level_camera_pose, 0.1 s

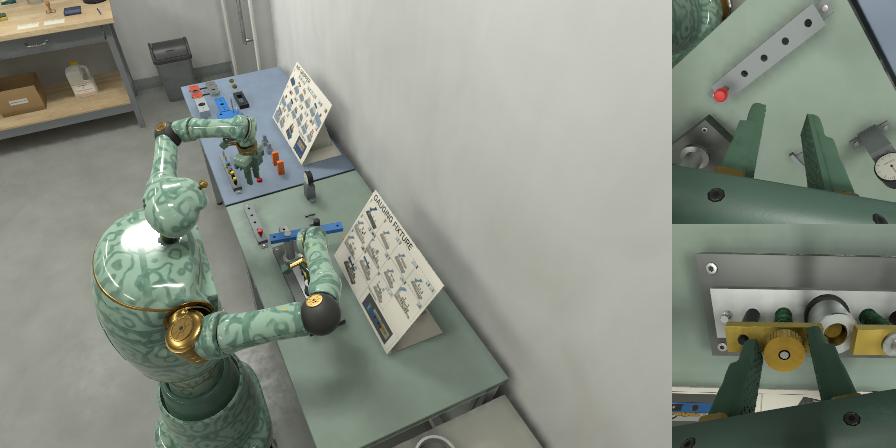R -80 1139 848, -1 100 0, -61 0 79, 37. L -311 1040 1254, 0 100 0, 45 0 89, 30. Base. Camera 1252, -1 71 70, 100 2 0
R480785462499600500439500579037 L422760564500600500545500589030 B500500500

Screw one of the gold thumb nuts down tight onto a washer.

hold
